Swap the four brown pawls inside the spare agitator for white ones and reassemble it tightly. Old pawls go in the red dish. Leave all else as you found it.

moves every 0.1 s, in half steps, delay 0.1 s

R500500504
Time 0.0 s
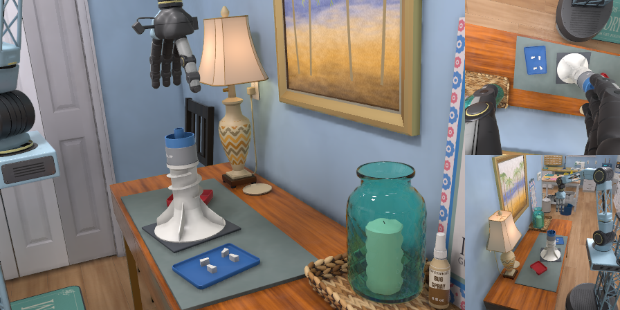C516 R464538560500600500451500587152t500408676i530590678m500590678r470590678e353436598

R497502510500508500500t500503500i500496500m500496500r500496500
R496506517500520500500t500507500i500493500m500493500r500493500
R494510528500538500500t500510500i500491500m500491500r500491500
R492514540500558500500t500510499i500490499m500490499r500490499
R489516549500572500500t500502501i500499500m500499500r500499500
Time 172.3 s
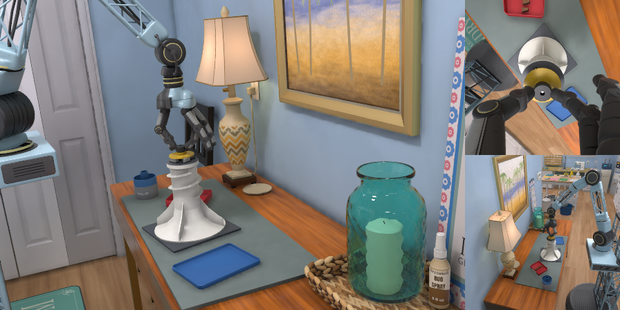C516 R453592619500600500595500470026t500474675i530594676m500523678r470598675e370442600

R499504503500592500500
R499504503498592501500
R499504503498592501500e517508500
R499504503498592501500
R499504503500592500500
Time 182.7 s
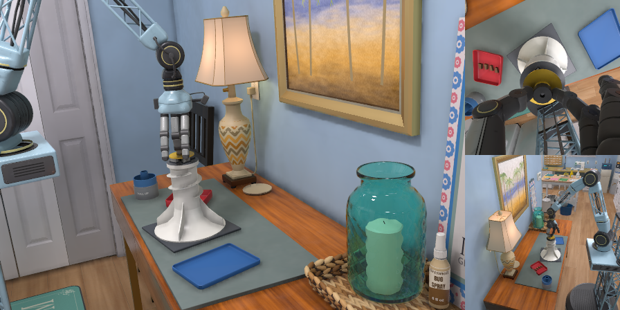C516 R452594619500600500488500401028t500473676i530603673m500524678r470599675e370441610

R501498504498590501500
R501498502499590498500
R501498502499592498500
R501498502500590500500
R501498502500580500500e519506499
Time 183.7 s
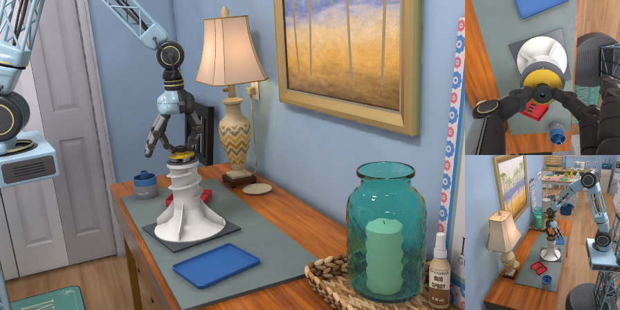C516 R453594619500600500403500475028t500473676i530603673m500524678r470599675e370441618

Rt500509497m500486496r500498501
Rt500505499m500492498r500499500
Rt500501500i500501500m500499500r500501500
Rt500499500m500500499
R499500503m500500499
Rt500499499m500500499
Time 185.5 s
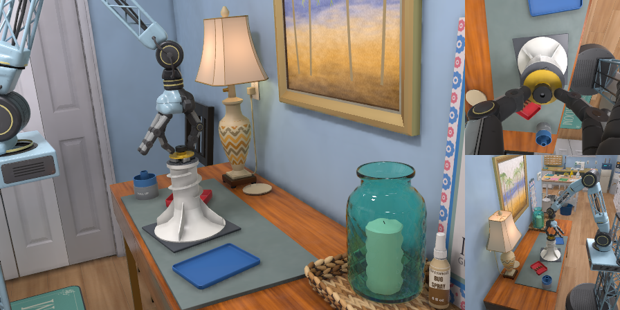C516 R453594619500600500413500450040t500467676i530623658m500531678r470617663e369441617

R499502503500408500500r500508493
R499502503500408500500r500505496
R498502505500408500500r500503497
R498502505500408500500
R499502503500410500500
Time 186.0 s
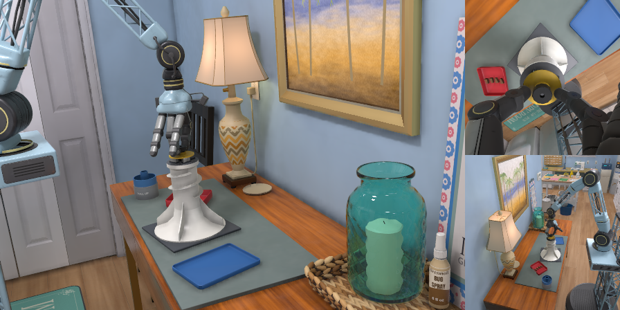C516 R453594619500600500479500402041t500467676i530624657m500531678r470625657e370441611

R499502503500410500500e522510457
R499502503500408500500
R499502503500408500500
R500502504500408500500r500499501
R500502504500408500500
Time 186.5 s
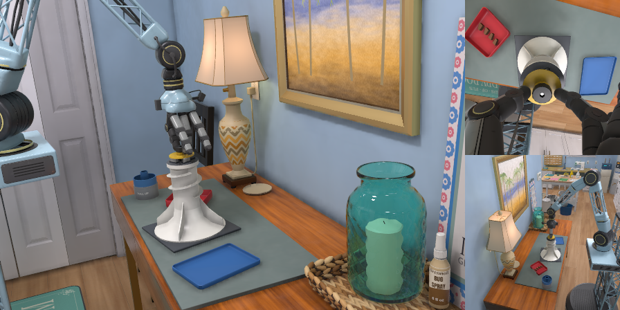C516 R453594619500600500559500419041t500467676i530624657m500531678r470625656e371441606

R497502503500408500500e520512452
R499502503500408500500
R499502503500406500500
R499502503500404500500
R497502503498404501500
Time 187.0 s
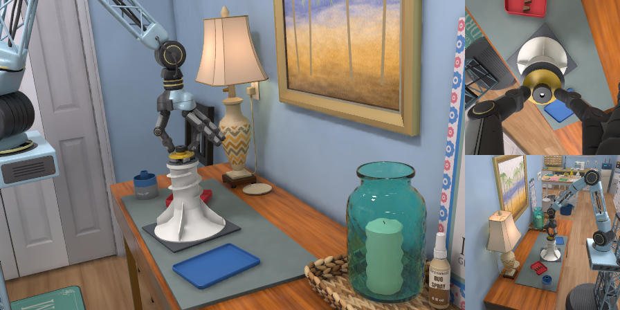C516 R453594619500600500600500491041t500467676i530624657m500531678r470624657e372442599

R499502503500406500500e522518442
R500502504501406502500
R501502502501404502500
R501502502500404500500
R499504503500402500500e519524433
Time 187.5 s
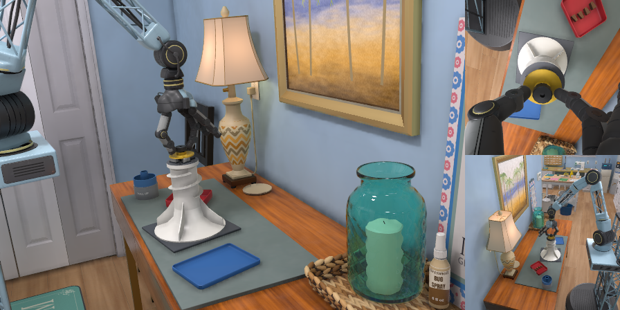C516 R453593619500600500570500571041t500467676i530624657m500531678r470624657e373444591

R497504503500400500500
R499502503500400500500
R500502504500402500500
R500502504500400500500e524534418
R499504503500398500500
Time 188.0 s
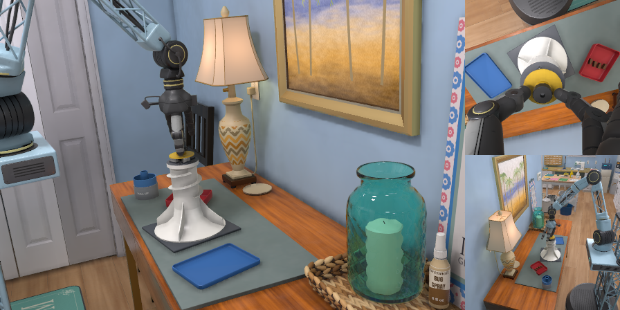C516 R453593619500600500487500599041t500467676i530624657m500531678r470624657e375447581

R501504502500396500500
R499502503500396500500
R500502504500396500500e521552406
R498502505500398500500
R500504504500398500500
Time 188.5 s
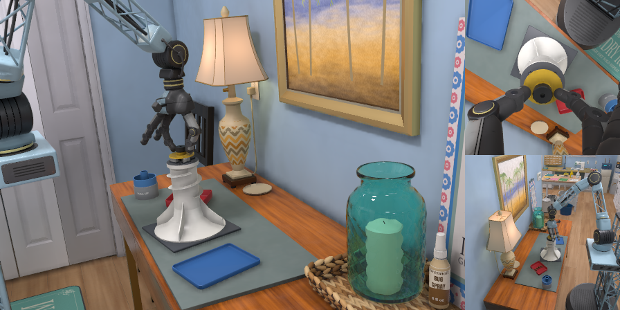C516 R453593619500600500417500555041t500467676i530624657m500531678r470624657e379454565

R500504504500398500500
R499504503500400500500m500499500e523570405
R499502503500410500500t500504500m500496500
R499502503500424500500t500507500m500492500
R498502505500452500500t500503500m500499500
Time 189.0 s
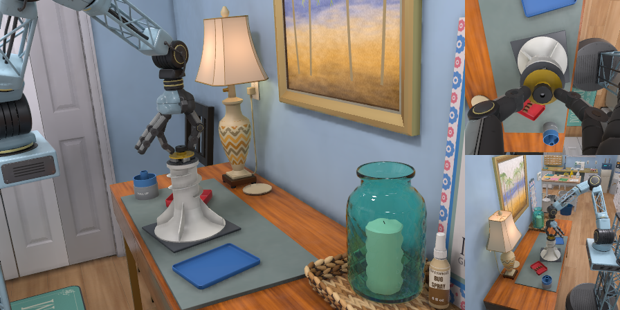C516 R453594618500600500409500459039t500468676i530624657m500530678r470624657e384466549

Rt500504499i500498502m500493498r500498502
R498502505498522501500t500501500i500501500m500498500r500501500
R500502504498554501500t500504500m500496500
R500502504500578500500t500504499i500499501m500495499r500499500
R499502503500592500500t500509497i500495504m500486495r500496504e481478518
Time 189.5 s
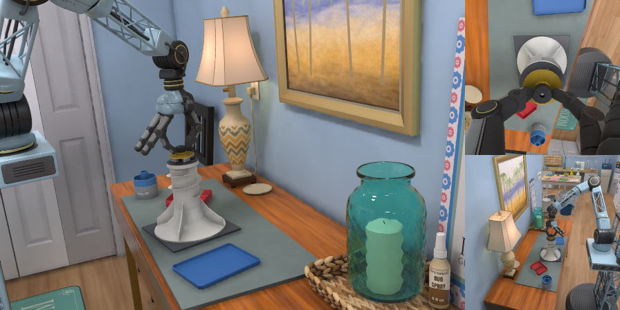C516 R453594619500600500410500456030t500472676i530625657m500525678r470624657e384466549

R499502503500598500500t500513496i500492506m500479492r500493506
R499502503500600500500i500491507r500492506
R499500503500600500500t500514496i500494504m500479493r500491506
R499500503498602501500i500497502r500493505
R499500503498602501500r500492505e492484529
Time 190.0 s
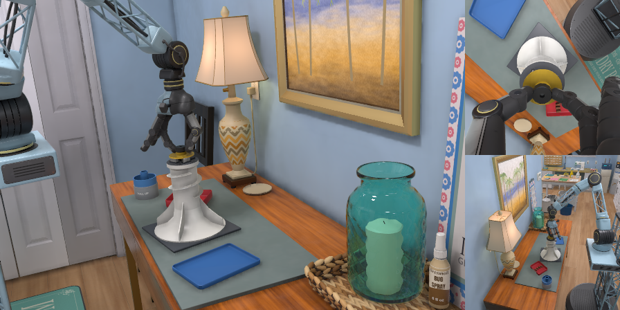C516 R453594619500600501409500541026t500474675i530609669m500523677r470613667e379455564

R499500503499604498500i500502499r500492505
R499500503499604498500
R499500503498602501500r500494503
R499500503498600501500e502496516
R499500503500600500500t500514495r500495502
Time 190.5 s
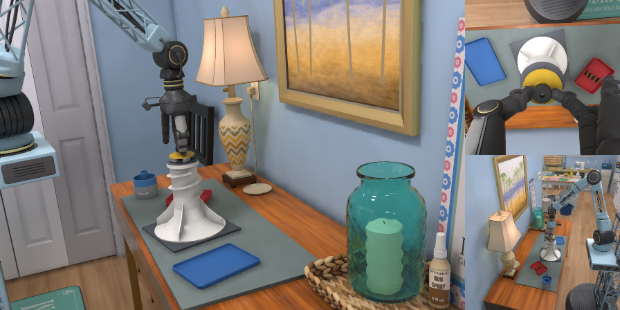C516 R453594619500600500480500598026t500474676i530608670m500523678r470603673e375448580

R499500503500600500500r500495502
R499500503500600500500m500479492r500495502
R499500503497598499500
R497500503497596499500
R499500503498596501500e508502505
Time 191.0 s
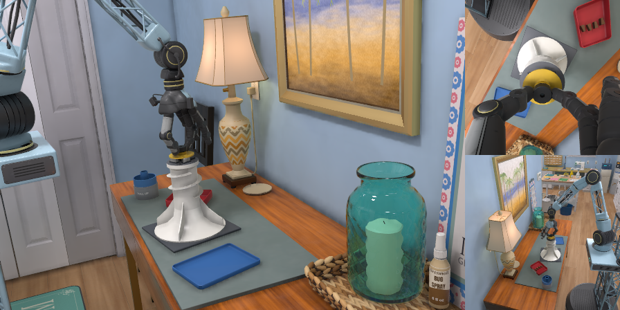C516 R453594619500600500566500576026t500474676i530608670m500523678r470596676e373444591

R499500503500596500500
R499500503500596500500
R497500503500596500500
R498500505500594500500
R500500504498594501500
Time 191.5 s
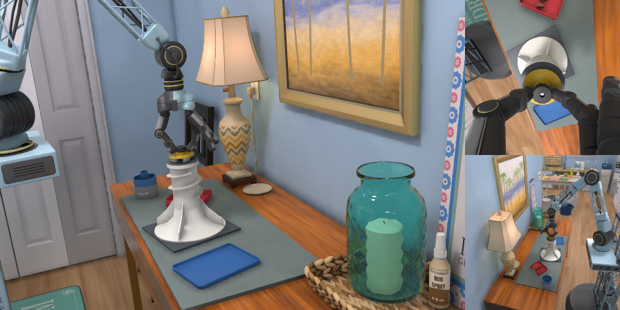C516 R453594619500600500600500506026t500474676i530608670m500523678r470595676e372442599

R500500504498594501500e513506501
R500500504500594500500
R499500503500592500500
R500500504498592501500
R500500504498592501500
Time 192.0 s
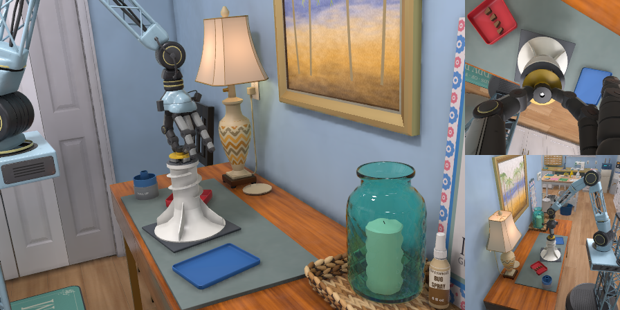C516 R453594619500600501563500423026t500474676i530608670m500523678r470595676e371442605

R500500504499592498500
R500500504499590498500
R500500504500592500500e516506498
R500500504500592500500
R499500503500592500500
